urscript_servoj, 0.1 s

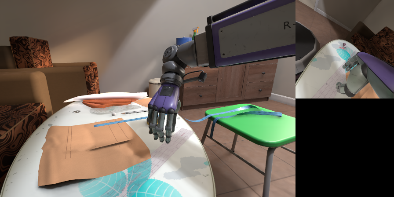R joints 67 78 20 33 -97 -121, 301 -349 511, 1 2 -100, 61 79 2, 45, tips 15 17 122, 21 78 123, 4 78 123, -12 79 120, -27 78 107. Torso joints 315. Camera 453 27 733, -23 -93 -29, -97 24 -2
servoj([1.1645, 1.3594, 0.020, 0.5741, -1.6993, -2.1037])
rq_move(130)
set_thumb([0.015, 0.017, 0.122])
set_index([0.021, 0.078, 0.123])
set_middle([0.004, 0.078, 0.123])
set_ring([-0.012, 0.079, 0.120])
set_little([-0.027, 0.078, 0.107])
set_torso([0.315])

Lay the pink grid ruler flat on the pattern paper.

servoj([1.1678, 1.3235, 0.025, 0.5708, -1.6708, -2.1261])
rq_move(131)
set_index([0.021, 0.077, 0.123])
set_ring([-0.012, 0.078, 0.120])
